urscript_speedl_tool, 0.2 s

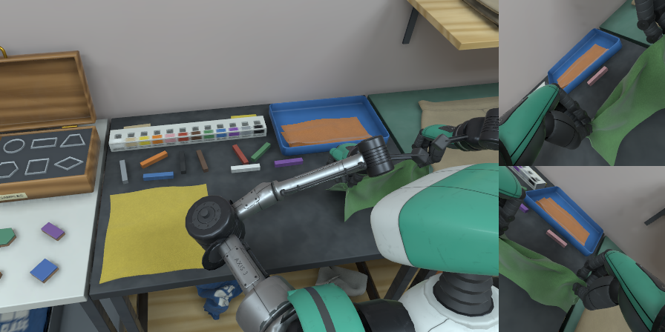R 423 675 673, -2 100 3, -29 -3 96, 0, tips 21 45 121, 23 58 125, 5 44 124, -13 47 121, -28 49 109. L 245 703 644, -1 100 5, 8 5 -100, 0, tips 17 -34 123, 21 -47 125, 3 -44 124, -12 -47 122, -27 -49 109. Base. Camera 1593, 1 72 70, 100 -1 0

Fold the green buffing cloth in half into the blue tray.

speedl(in_tool([0.001, 0.013, -0.029, -0.09, 0.01, -0.05]), a=5) # right
rq_move(255) # right
set_thumb([0.000, 0.000, 0.000]) # right
set_index([0.000, 0.000, 0.000]) # right
set_middle([0.000, 0.000, 0.000]) # right
set_ring([0.000, 0.000, 0.000]) # right
set_little([0.000, 0.000, 0.000]) # right
speedl(in_tool([-0.027, -0.006, -0.065, -0.01, 0.01, 0.08]), a=5) # left
rq_move(255) # left
set_thumb([0.000, 0.000, 0.000]) # left
set_index([0.000, 0.000, 0.000]) # left
set_middle([0.000, 0.000, 0.000]) # left
set_ring([0.000, 0.000, 0.000]) # left
set_little([0.000, 0.000, 0.000]) # left
set_base([0.000, 0.000, 0.00])
